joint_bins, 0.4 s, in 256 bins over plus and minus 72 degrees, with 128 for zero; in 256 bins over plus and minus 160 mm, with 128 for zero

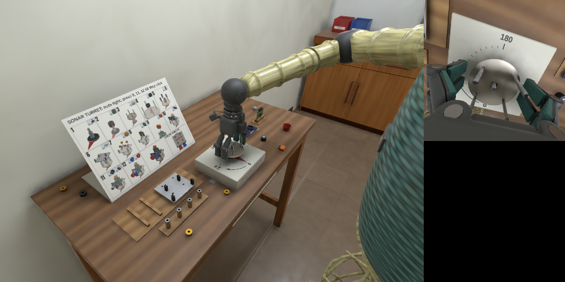R joints 68 51 90 117 70 82 68, 612 -175 80, 0 0 -100, 0 -100 0, 106. Torso joints 839. Base. Camera 221 436 648, 50 -63 -59, -79 -62 0

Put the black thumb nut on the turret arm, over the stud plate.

130 128 128 129 130 129 128 241 128 128 128 128
